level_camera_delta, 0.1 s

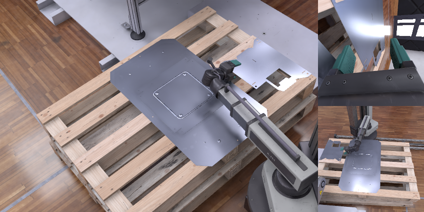R 236 1542 1378, 71 38 59, 30 -92 24, 72. Base. Camera 1978, -8 79 60, 100 9 0

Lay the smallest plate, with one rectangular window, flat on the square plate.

R512516510493500508500 B500500500
